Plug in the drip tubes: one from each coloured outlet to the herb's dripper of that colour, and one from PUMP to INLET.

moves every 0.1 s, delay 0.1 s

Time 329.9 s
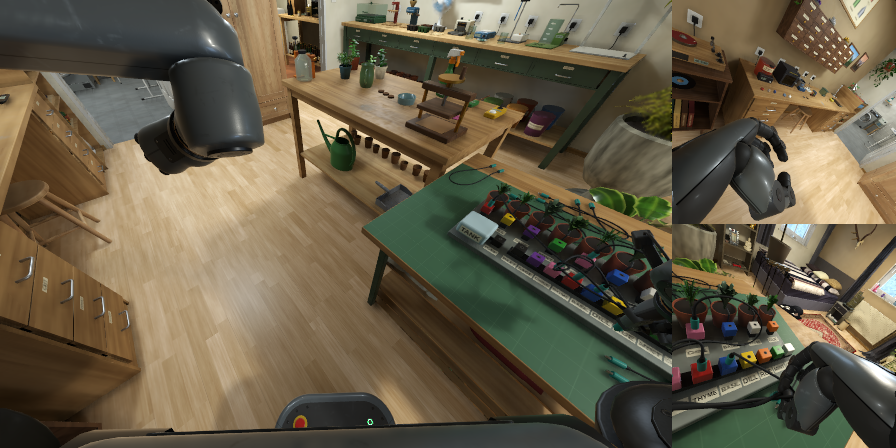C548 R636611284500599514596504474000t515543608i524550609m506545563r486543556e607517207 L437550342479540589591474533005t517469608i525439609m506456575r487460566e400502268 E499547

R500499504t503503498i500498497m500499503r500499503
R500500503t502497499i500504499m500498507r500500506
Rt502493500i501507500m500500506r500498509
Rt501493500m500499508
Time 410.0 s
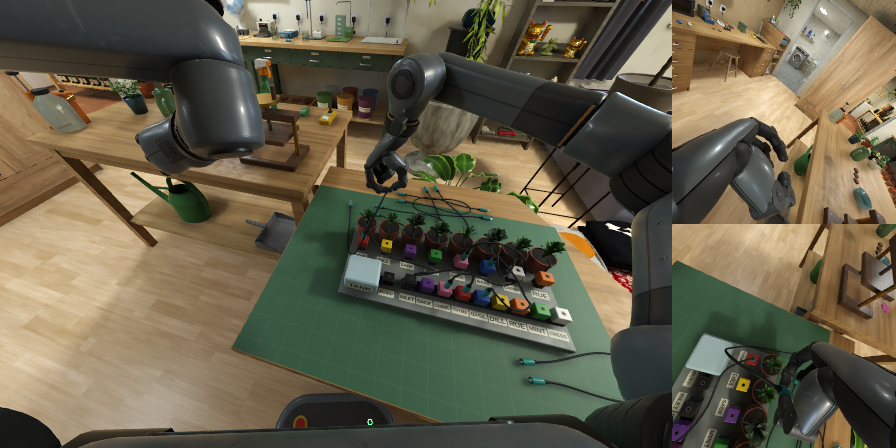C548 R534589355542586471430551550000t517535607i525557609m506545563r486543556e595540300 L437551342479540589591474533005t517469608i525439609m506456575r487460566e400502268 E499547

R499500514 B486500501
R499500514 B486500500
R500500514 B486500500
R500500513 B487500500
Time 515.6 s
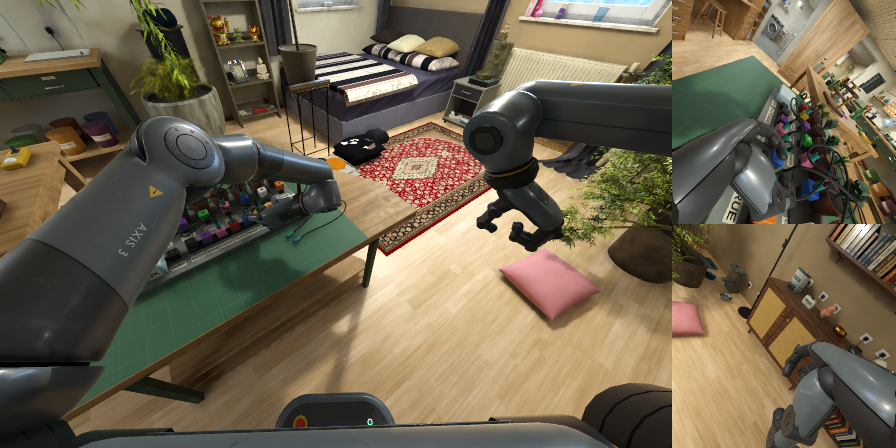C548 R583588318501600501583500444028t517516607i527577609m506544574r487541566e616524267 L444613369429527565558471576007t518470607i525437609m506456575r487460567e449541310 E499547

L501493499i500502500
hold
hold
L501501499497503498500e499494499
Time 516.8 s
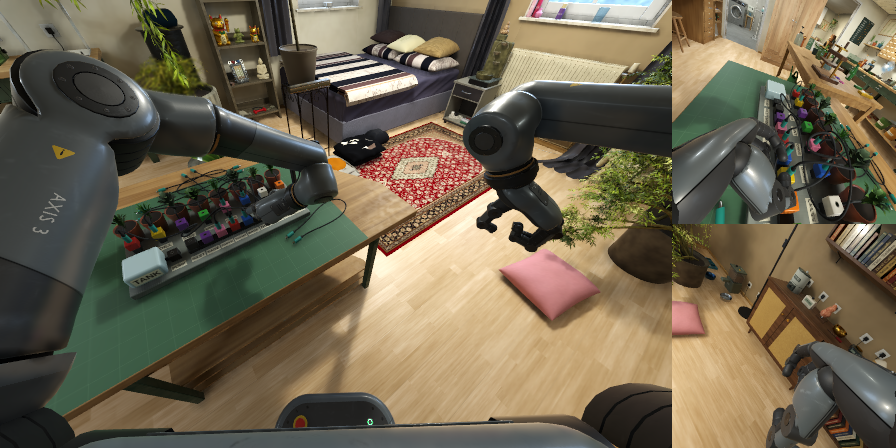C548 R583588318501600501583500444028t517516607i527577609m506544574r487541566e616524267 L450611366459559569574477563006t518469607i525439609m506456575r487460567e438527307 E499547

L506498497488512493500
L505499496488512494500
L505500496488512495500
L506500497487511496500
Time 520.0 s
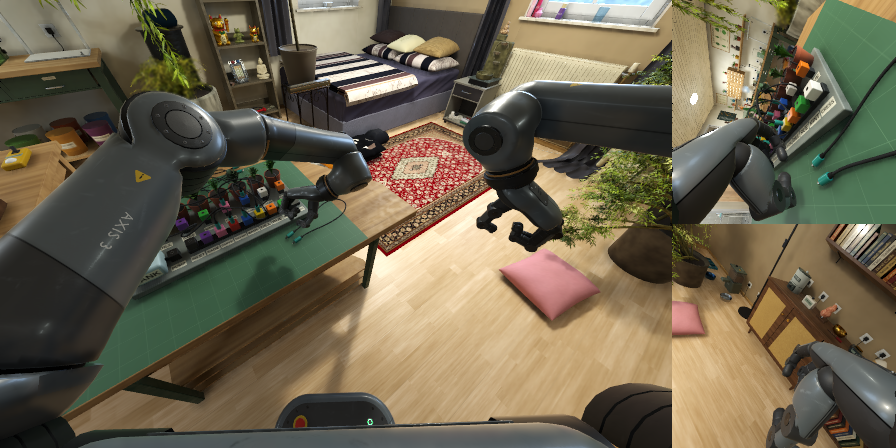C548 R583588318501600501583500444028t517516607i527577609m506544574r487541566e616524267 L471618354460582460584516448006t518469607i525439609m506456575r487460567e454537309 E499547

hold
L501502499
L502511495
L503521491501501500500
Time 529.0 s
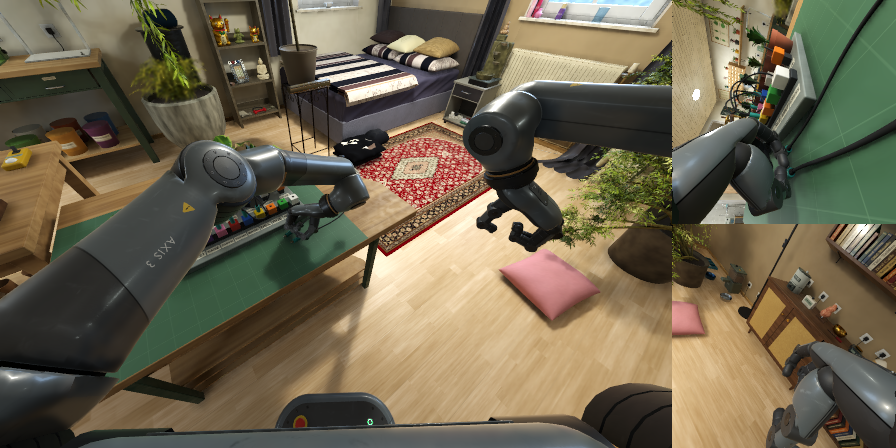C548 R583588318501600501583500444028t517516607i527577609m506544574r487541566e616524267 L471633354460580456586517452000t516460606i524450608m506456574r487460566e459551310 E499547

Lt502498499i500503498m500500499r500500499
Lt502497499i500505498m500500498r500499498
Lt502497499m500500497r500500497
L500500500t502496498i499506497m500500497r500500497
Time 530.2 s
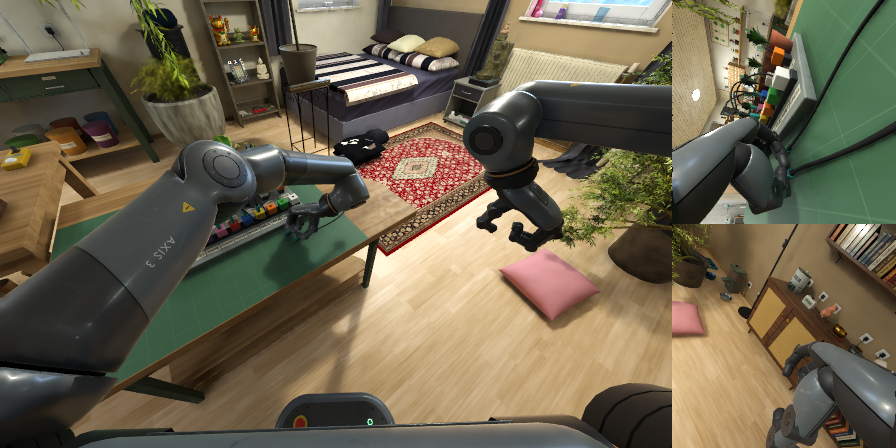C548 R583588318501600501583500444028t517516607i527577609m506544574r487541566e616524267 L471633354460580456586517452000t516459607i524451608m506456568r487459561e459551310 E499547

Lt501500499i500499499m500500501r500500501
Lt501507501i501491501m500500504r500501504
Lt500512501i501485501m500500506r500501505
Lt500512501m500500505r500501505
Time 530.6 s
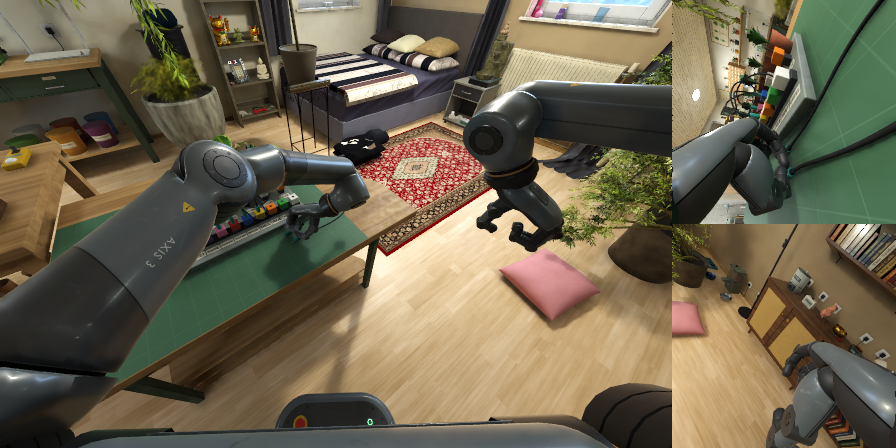C548 R583588318501600501583500444028t517516607i527577609m506544574r487541566e616524267 L471633354460580456586517452000t516461606i524448608m506456570r487459562e459551310 E499547

Lt501510502m500500503r500500503
hold
L500502500t502503501
L499502499t501499500i500501500
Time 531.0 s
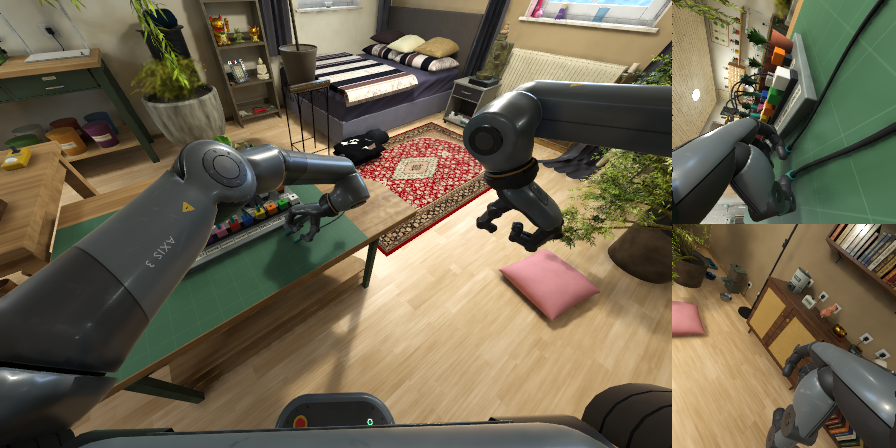C548 R583588318501600501583500444028t517516607i527577609m506544574r487541566e616524267 L471633354460580456586516452011t517474608i526435609m506456575r487460567e459551310 E499547

L499496499t500498500
L500487499t500497500
L500477500
L500471500
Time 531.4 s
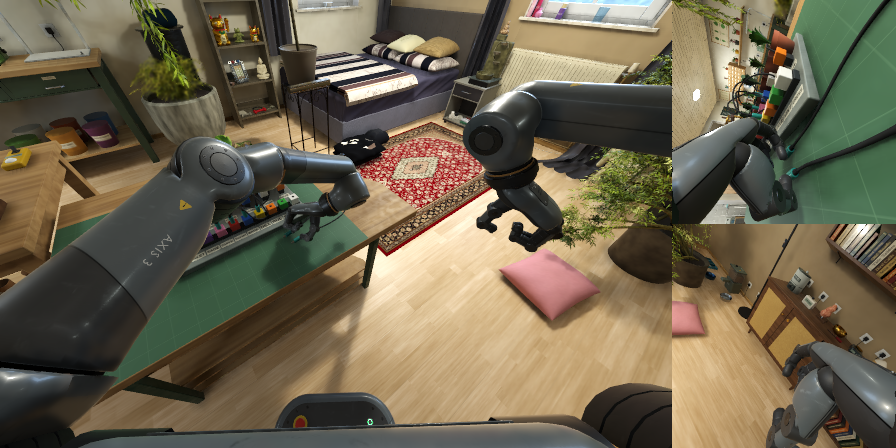C548 R583588318501600501583500444028t517516607i527577609m506544574r487541566e616524267 L471630354460580456586517452009t517472608i525436609m506456575r487460567e458547310 E499547

L500468500
L500470500
L500480500
hold
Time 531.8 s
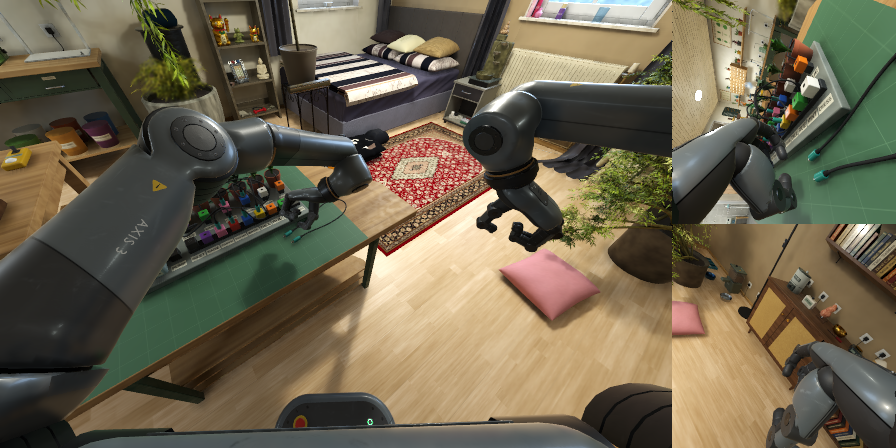C548 R583588318501600501583500444028t517516607i527577609m506544574r487541566e616524267 L471617354460580456586517452008t517471608i525436609m506456575r487460567e455539310 E499547

hold
hold
hold
hold
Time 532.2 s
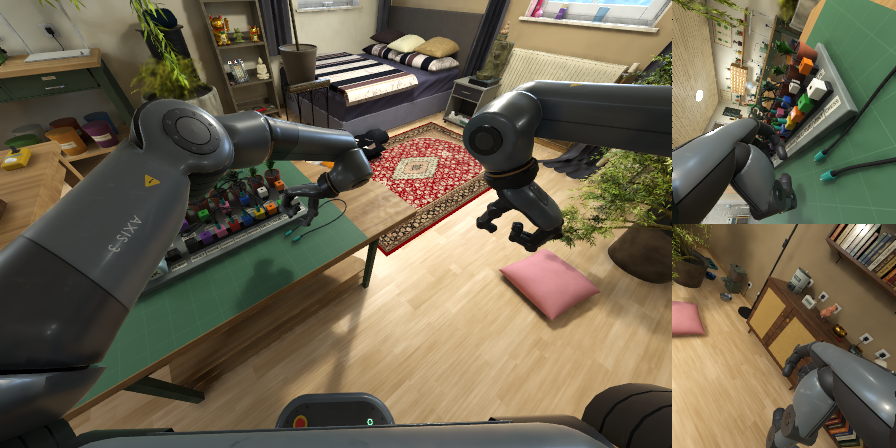C548 R583588318501600501583500444028t517516607i527577609m506544574r487541566e616524267 L471616354460580456586517452008t517471608i525436609m506456575r487460567e455539309 E499547

hold
hold
hold
L501512496501506498500
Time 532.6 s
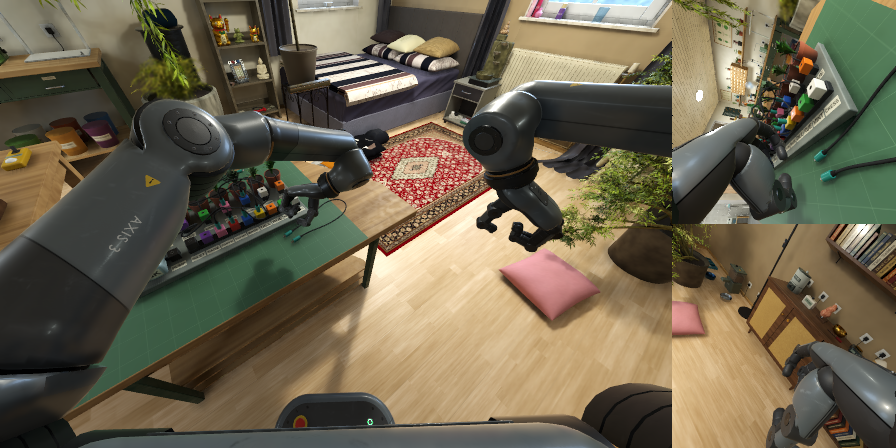C548 R583588318501600501583500444028t517516607i527577609m506544574r487541566e616524267 L471617354460580456586517452008t517471608i525436609m506456575r487460567e455539309 E499547

L502525492503511497500
L501530494502508498500
L501528497
L501522499500501500500
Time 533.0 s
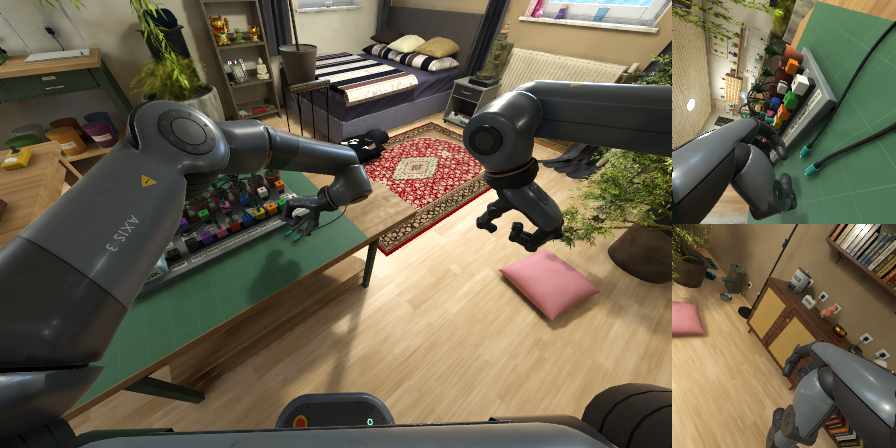C548 R583588318501600501583500444028t517516607i527577609m506544574r487541566e616524267 L472627352458582462581515443008t517471608i525436609m506456575r487460567e455542310 E499547

L500515500
L499510501
L497509502
L498508502
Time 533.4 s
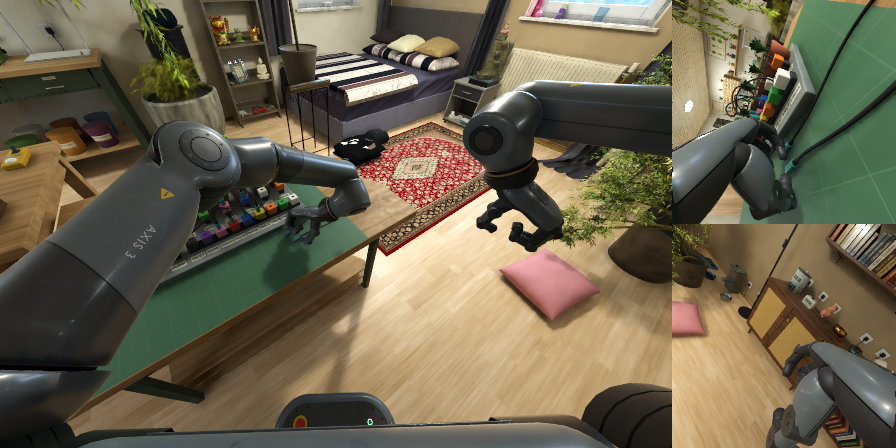C548 R583588318501600501583500444028t517516607i527577609m506544574r487541566e616524267 L472633352457582462580515443008t517471608i525436609m506456575r487460567e455546310 E499547

L499508501
L499507500i500500501
hold
hold
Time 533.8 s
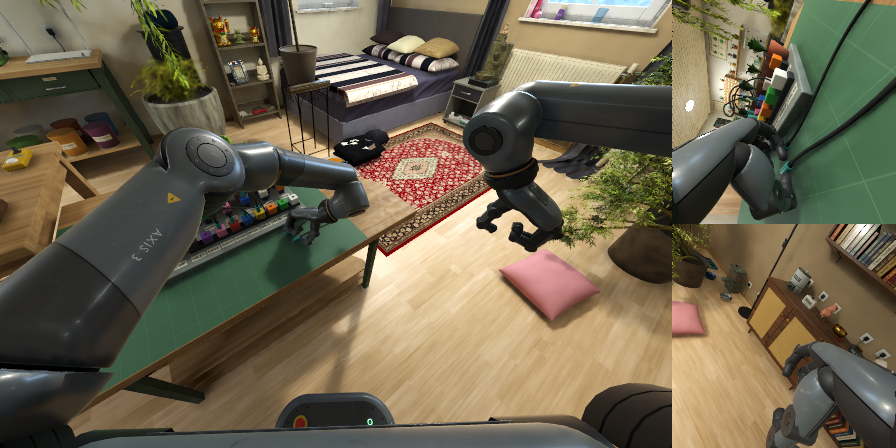C548 R583588318501600501583500444028t517516607i527577609m506544574r487541566e616524268 L471634353457583464580517443007t517471608i525438608m506456575r487460567e456547311 E499547

hold
Li500498502
L499505500
L499502500499500500500
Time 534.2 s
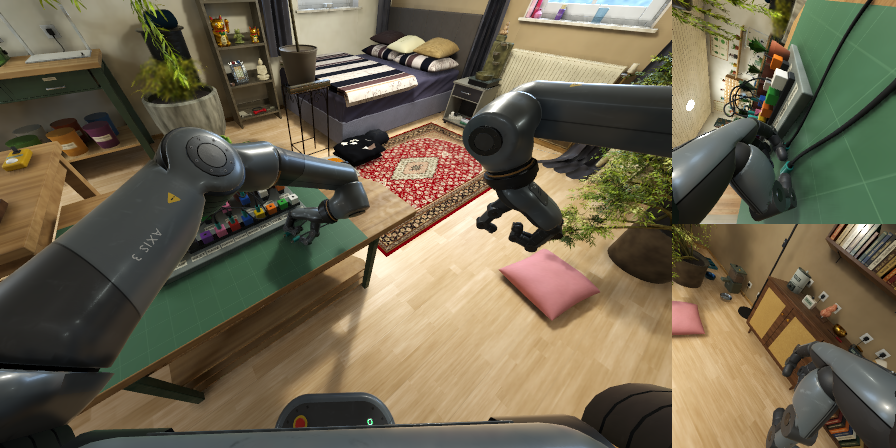C548 R583588318501600501583500444028t517516607i527577609m506544574r487541566e616524267 L471634353457583464580517443007t517471608i525438609m506456575r487460567e456547311 E499547

L499499499i500498502
hold
hold
hold
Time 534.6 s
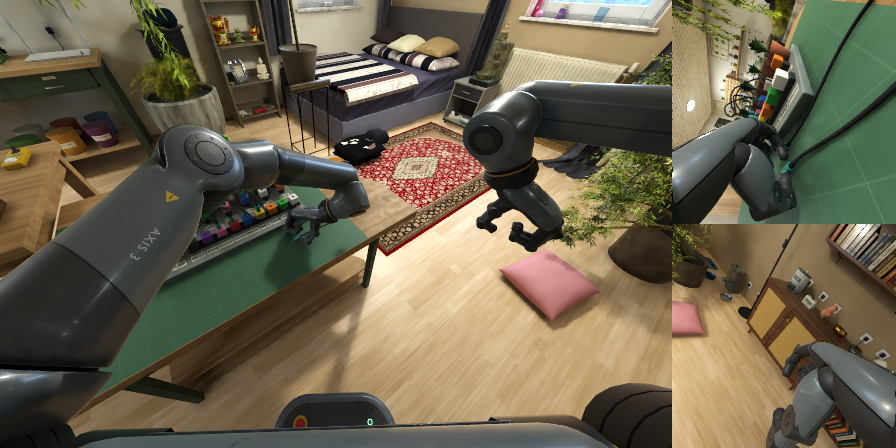C548 R583588318501600501583500444028t517516607i527577609m506544574r487541566e616524267 L471634353457582464580517443008t517471608i525436610m506456575r487460567e456546310 E499547

L500500500500500500500
Li500500499
L500499500
L500495499i500501499
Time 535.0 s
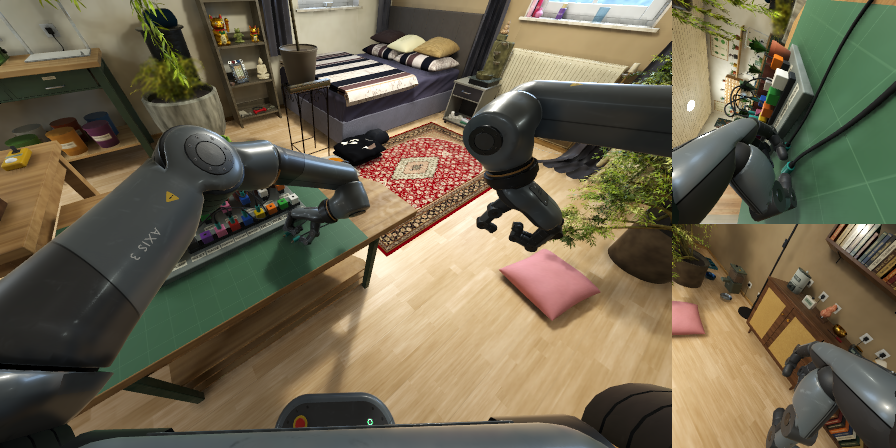C548 R583588318501600501583500444028t517516607i527577609m506544574r487541566e616524267 L471634353457582464580517443008t517471608i525436610m506456575r487460567e456546310 E499547

L499491499
L500489499499498499500
L501493500498497499500
L500502501
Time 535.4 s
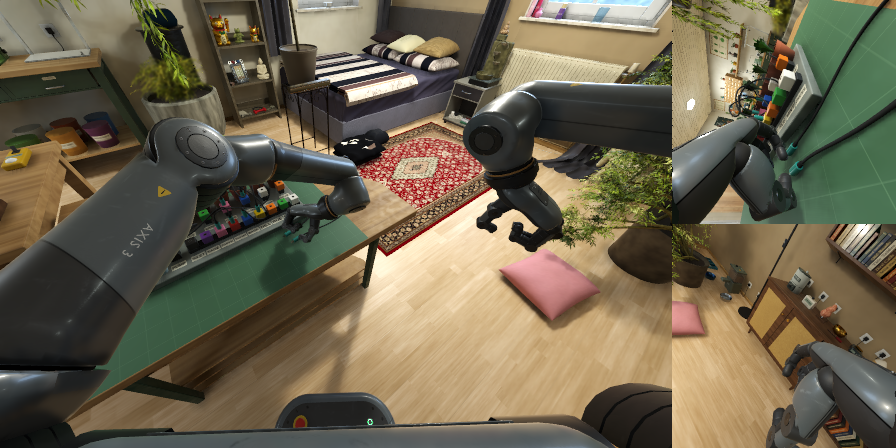C548 R583588318501600501583500444028t517516607i527577609m506544574r487541566e616524267 L471630353458582462582516445008t517471608i525437609m506456575r487460567e455544310 E499547

L500509501
L498510502
L497509502
L498509501
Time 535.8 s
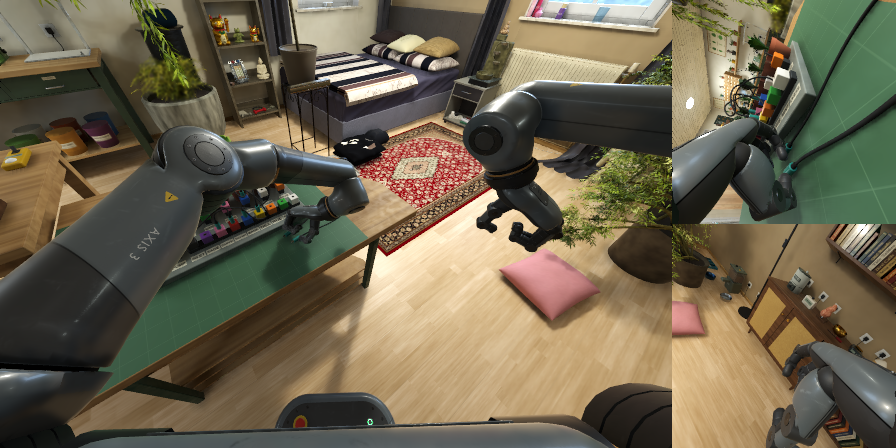C548 R583588318501600501583500444028t517516607i527577609m506544574r487541566e616524267 L471634353458582461582516445008t517471608i525437609m506456575r487460567e455546310 E499547

L500508500
L500508500
hold
hold
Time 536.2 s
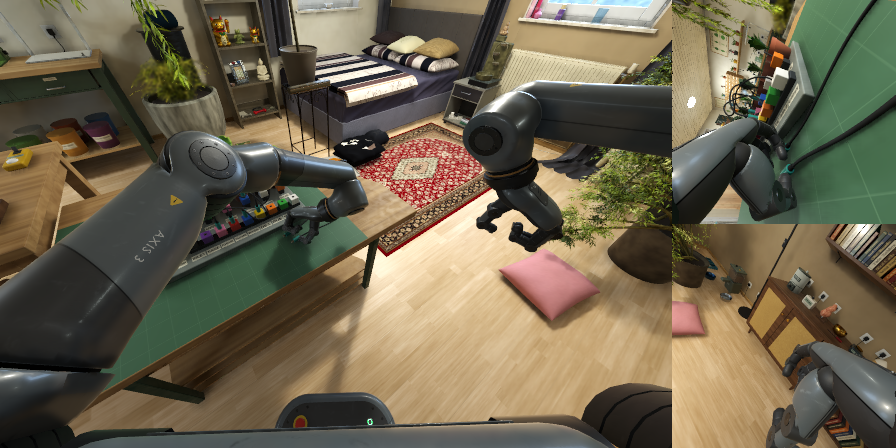C548 R583588318501600501583500444028t517516607i527577609m506544574r487541566e616524267 L470634354458582463582517445008t517471608i525437608m506456575r487460567e456548311 E499547

hold
hold
L499503499499500499500
L500500500499500500500
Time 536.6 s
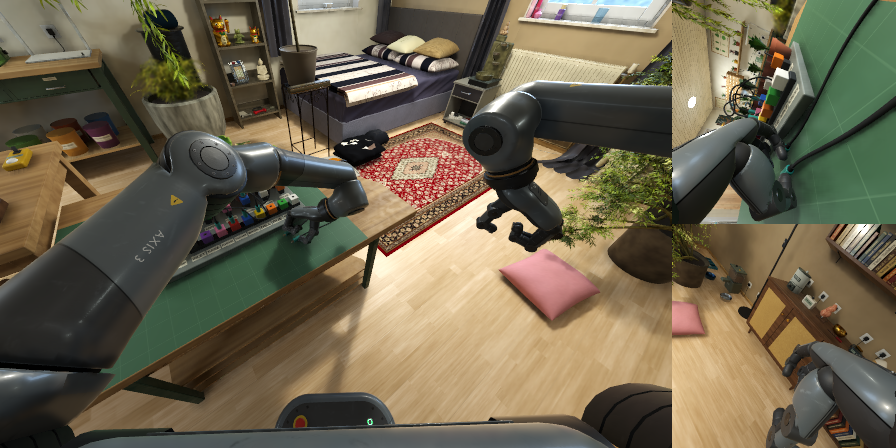C548 R583588318501600501583500444028t517516607i527577609m506544574r487541566e616524267 L471634354458583463582518445008t517471608i525436609m506456575r487460567e456548311 E499547

L500499500499500500500i500501501
hold
hold
hold
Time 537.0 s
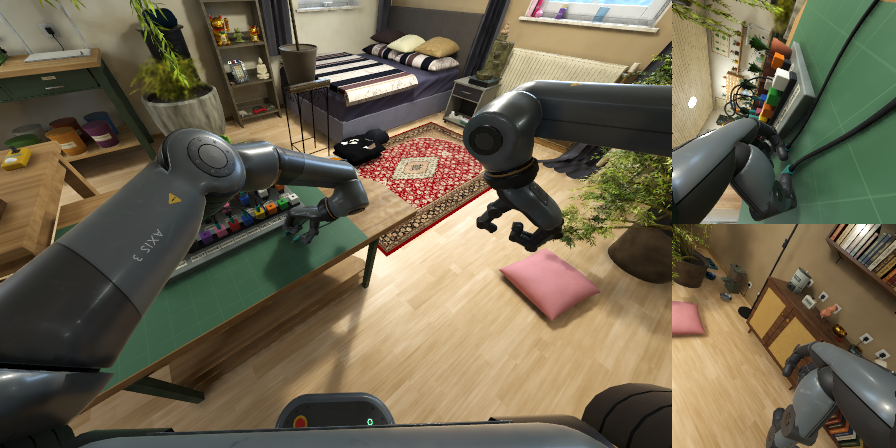C548 R583588318501600501583500444028t517516607i527577609m506544574r487541566e616524267 L471634354457582463582517445008t517471608i525437610m506456575r487460567e456547310 E499547

hold
L500496500
L500492499
L500490499500500499500
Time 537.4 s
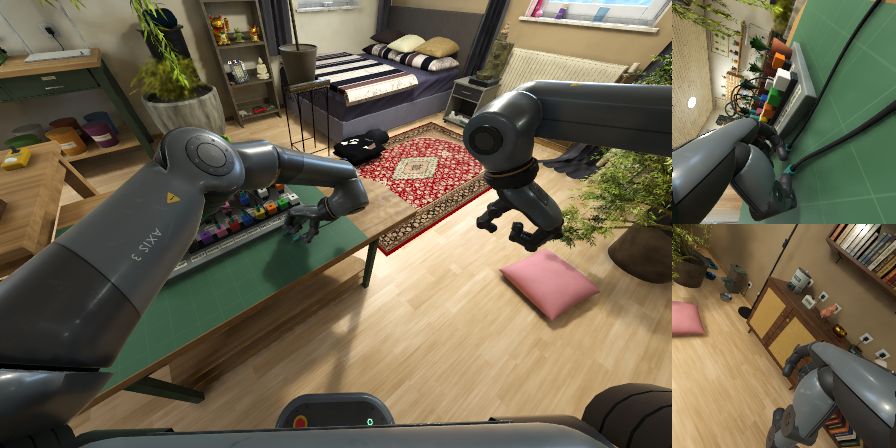C548 R583588318501600501583500444028t517516607i527577609m506544574r487541566e616524267 L471632353458582462582517445008t517471608i525437610m506456575r487460567e456546310 E499547

L500492498499501498500
L500499499
L500507500
L498510502
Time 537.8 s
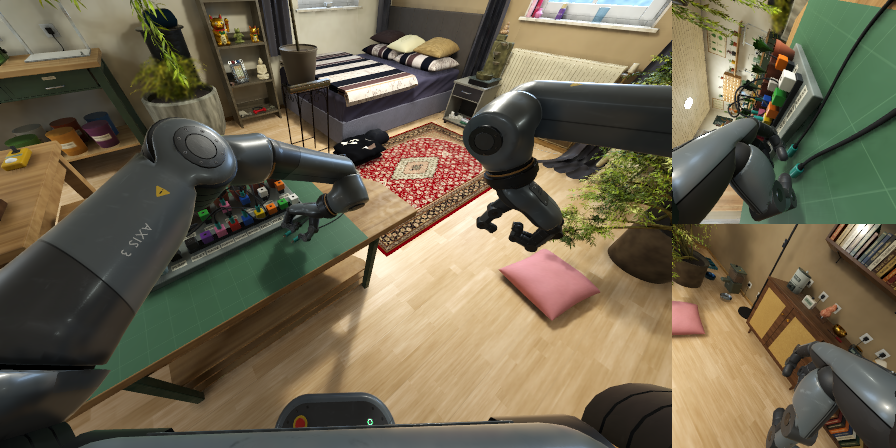C548 R583588318501600501583500444028t517516607i527577609m506544574r487541566e616524267 L471632353459583462582515444008t517471608i525437610m506456575r487460567e455545310 E499547

L498510503
L498509502
L499508500i500499500
L499509499i500498500
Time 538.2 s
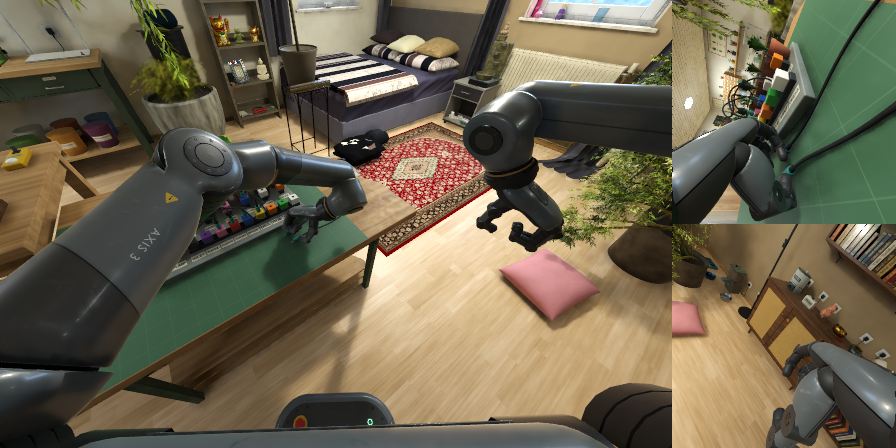C548 R583588318501600501583500444028t517516607i527577609m506544574r487541566e616524268 L470634355458583463582516445007t517471608i525439608m506456575r487460567e455547311 E499547

L498508500
Li500497502
hold
hold
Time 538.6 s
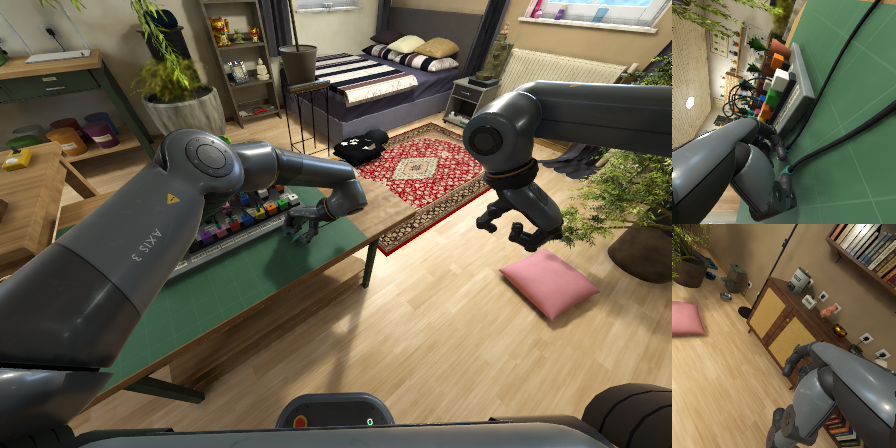C548 R583588318501600501583500444028t517516607i527577609m506544574r487541566e616524267 L470634355458583464582517445007t517471608i525438607m506456575r487460567e455547311 E499547

Li500496503
hold
hold
Li500496504
hold
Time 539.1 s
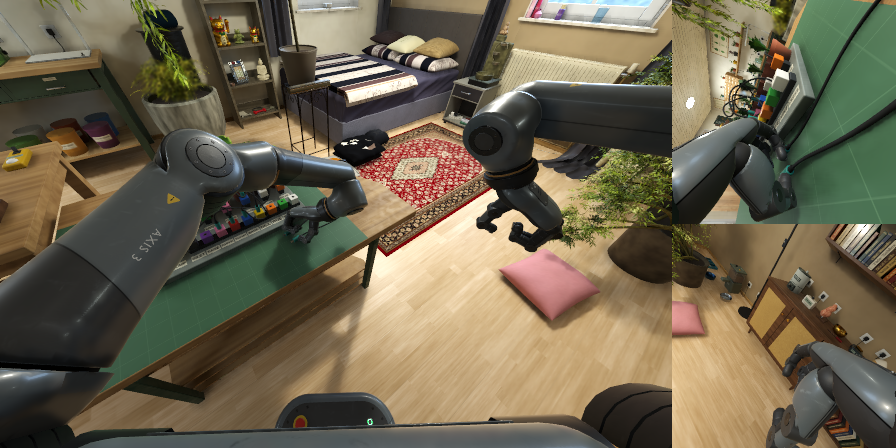C548 R583588318501600501583500444028t517516607i527577609m506544574r487541566e616524267 L470634355458583464582517445007t517471608i525438608m506456575r487460567e455547311 E499547

Li500496504
hold
hold
L499504501
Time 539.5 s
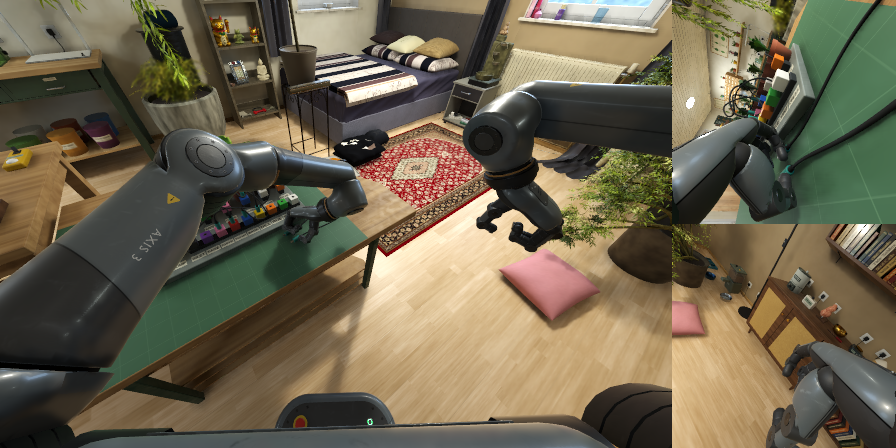C548 R583588318501600501583500444028t517516607i527577609m506544574r487541566e616524268 L470634355458583464581517445007t517471608i525438609m506456575r487460567e455547311 E499547

L500501502i501495503
hold
Li500498501
Li500498500
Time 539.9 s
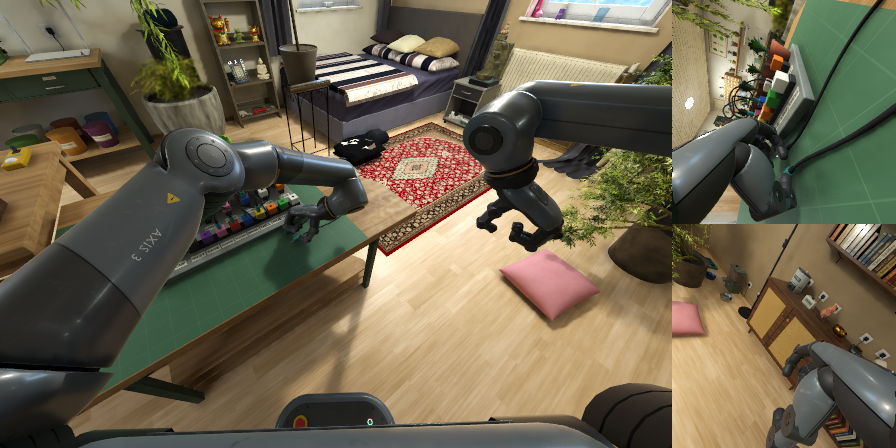C548 R583588318501600501583500444028t517516607i527577609m506544574r487541566e616524267 L471634355458583463582516444009t517471608i526435611m506456575r487460567e456547311 E499547

L499502500i500499500
Li500499500
Lt500496500i500506499
hold
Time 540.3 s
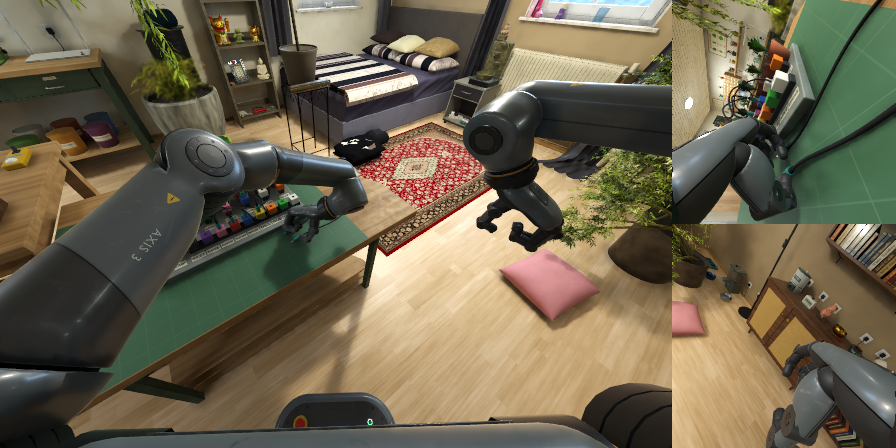C548 R583588318501600501583500444028t517516607i527577609m506544574r487541566e616524267 L471634355458583463582516444007t517470608i525436610m506456575r487460567e456547311 E499547

Li500506499
Li500506500
Lt500498500i500505500
Lt500498500i500505500
